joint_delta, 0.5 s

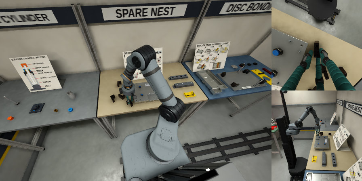R joints 38 -66 40 116 -7 28 -38, 483 65 41, 0 0 -100, -86 51 0, 29. Torso joints 818. Base. Head -17 52. Camera 12 147 786, 59 -18 -78, -29 -96 0

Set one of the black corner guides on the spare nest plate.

R500500500500500500500471 B500500500
